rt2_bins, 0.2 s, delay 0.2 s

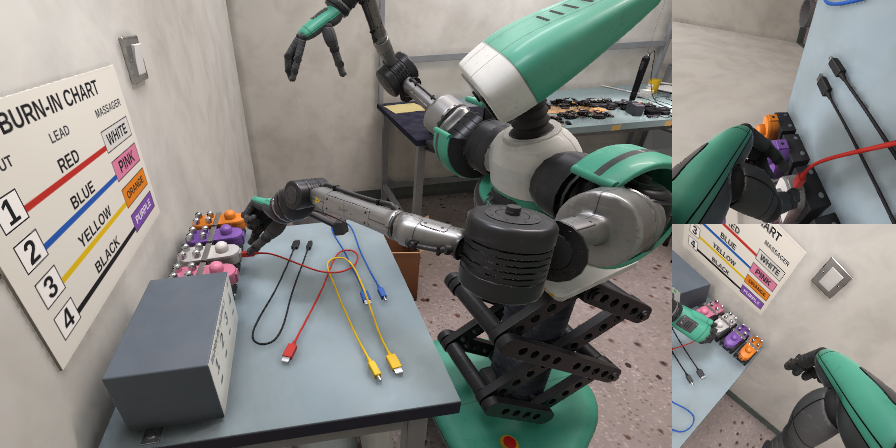R 464 -293 368, 0 0 -100, 100 0 0, 96, tips 15 -12 123, 21 106 124, 4 106 125, -13 107 122, -28 104 102. L 668 -85 70, 67 -6 -74, 8 100 -1, 11, tips 15 -28 125, 15 -66 125, 7 -43 74, -10 -41 66, -21 -39 59. Base. Camera 637 606 489, -19 -85 -49, -97 24 -4

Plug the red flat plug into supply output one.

0 128 128 128 128 128 128 0 128 128 128 128 128 128 128 128 128 128 128 128 128 128 128 128 128 129 128 128 128 226 128 128 128 128 128 128 128 128 128 128 128 128 128 128 128 128 128 128
